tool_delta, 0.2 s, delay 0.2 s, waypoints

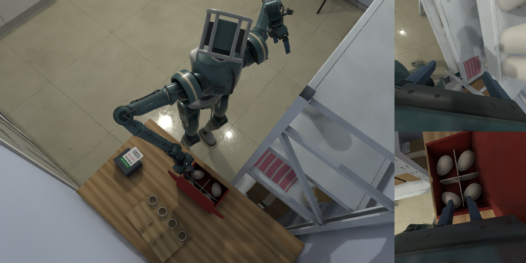R 71 1541 394, 41 86 -32, -63 1 -77, 30. L 497 1135 941, 45 84 -30, 25 -44 -86, 110. Base. Camera 1671, 7 92 38, 100 -7 0

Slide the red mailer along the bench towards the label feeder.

R497501512500500500500 L500500500 B500500500
